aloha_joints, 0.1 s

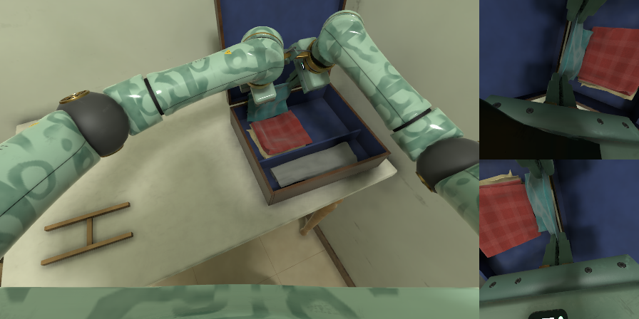R joints 59 20 -43 77 70 -92 -50, 647 -142 142, 44 23 -87, 81 31 49, 3. L joints 74 -1 -75 68 62 -94 21, 613 -45 144, 54 -4 -84, -81 -30 -51, 3. Torso joints 346. Base. Head 0 58. Camera 133 0 567, 53 0 -85, 0 -100 0
[1.285, -0.010, -1.310, 1.182, 1.088, -1.632, 0.367, 0.03, 1.023, 0.354, -0.747, 1.340, 1.224, -1.611, -0.866, 0.03, 0.346, 0.000, 0.000, 0.000, 0.001, 1.012]

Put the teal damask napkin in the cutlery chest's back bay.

[1.274, -0.010, -1.317, 1.186, 1.075, -1.625, 0.373, 0.04, 1.006, 0.362, -0.749, 1.356, 1.216, -1.601, -0.864, 0.03, 0.346, 0.000, 0.000, 0.000, 0.001, 1.012]
